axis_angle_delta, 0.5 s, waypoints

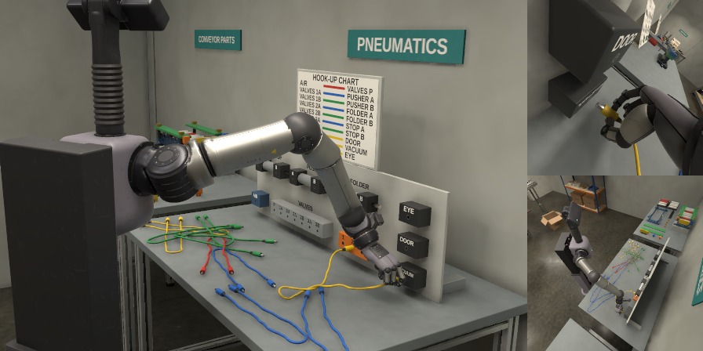R 435 -533 888, 24 -11 -96, -46 -89 -1, 4, tips 16 26 91, 18 48 92, 6 38 52, -8 37 46. Base. Camera -932 -947 1488, 85 48 -23, 50 -87 1

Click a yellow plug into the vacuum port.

position: 0.5 -0.2 -0.5; rotation: -0.03 -0.13 -0.99 6.0; gripper: 0.0; thumb: 0.1 1.2 -0.5; index: -0.1 -1.1 -0.7; middle: 0.0 -0.1 0.1; ring: 0.0 0.0 0.0
base: 0.0 0.0 0.0
